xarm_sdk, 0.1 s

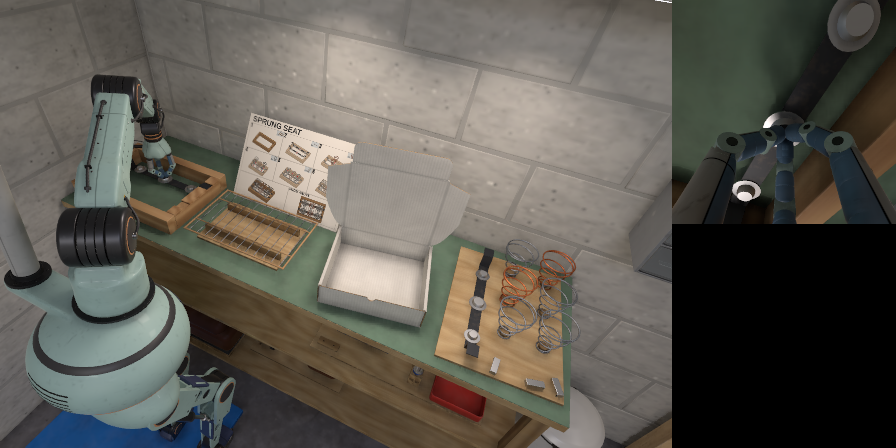R 489 395 819, 0 1 -100, 100 -3 0, 2, tips 0 -7 145, 9 5 145, -8 6 145. Base. Camera -363 -638 1715, 69 27 -67, 42 -90 7
arm.set_servo_cartesian([489.0, 394.7, 819.5, -179.9, -0.6, 88.3])
arm.set_gripper_position(11)
arm.move_thumb(0.0, -6.9, 145.3)
arm.move_index(8.9, 5.0, 145.5)
arm.move_middle(-7.6, 5.8, 145.3)
base.move(0.0, 0.0, 0.0)

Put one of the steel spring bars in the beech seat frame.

arm.set_servo_cartesian([487.7, 392.0, 837.3, -179.8, -0.6, 88.4])
arm.set_gripper_position(99)
arm.move_thumb(0.0, -21.1, 146.9)
arm.move_index(19.5, 11.1, 147.1)
arm.move_middle(-19.8, 11.9, 146.9)
